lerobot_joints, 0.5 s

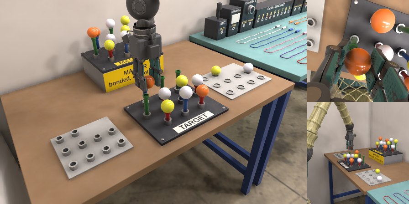R joints 149 -3 21 105 -11 -45 44, 693 -15 149, 0 0 -100, -29 -96 0, 39. Torso joints 509. Camera 257 476 514, 54 -63 -56, -78 -63 -4
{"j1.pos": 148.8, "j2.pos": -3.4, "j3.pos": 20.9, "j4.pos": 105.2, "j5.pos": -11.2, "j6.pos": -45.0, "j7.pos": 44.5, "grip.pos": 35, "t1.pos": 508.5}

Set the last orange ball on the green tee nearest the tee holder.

{"j1.pos": 146.5, "j2.pos": -4.6, "j3.pos": 20.8, "j4.pos": 105.0, "j5.pos": -11.2, "j6.pos": -42.3, "j7.pos": 45.1, "grip.pos": 28, "t1.pos": 508.4}
